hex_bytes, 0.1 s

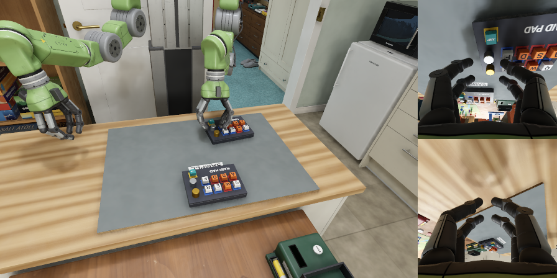R -385 435 547, 24 97 -6, 28 -1 96, 14, tips 18 -15 146, 18 15 147, -18 15 146, -18 -15 146. L 39 476 676, 2 95 -31, 98 4 20, 47, tips 18 30 146, 18 -33 147, -18 -32 147, -18 32 147. Base. Camera 546, 3 63 78, 100 -4 0

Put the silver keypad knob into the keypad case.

7FC801800800800800E4B800800800800800800800800800800800800800804801800800800935800814802800800800800800800800800800800800800
